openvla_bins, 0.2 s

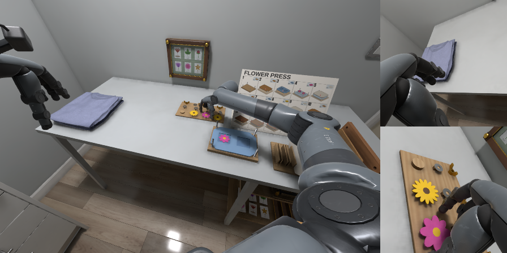R 98 -80 842, -1 72 70, -58 -57 58, 42, tips 17 7 124, 27 86 125, 6 44 74, -13 40 66. L -317 -45 332, 0 73 69, 37 64 -67, 96, tips 17 13 122, 29 -106 123, 6 -107 125, -18 -107 121. Base. Head -22 43. Camera 551, 0 -73 -69

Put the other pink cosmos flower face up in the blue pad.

128 131 131 129 128 128 111 128 128 128 128 128 128 128 128 128 128 128 128 128 128 128 128 128 128 255 128 128 128 128 128 128 128 128 128 128 128 128 128 128 128 128 128
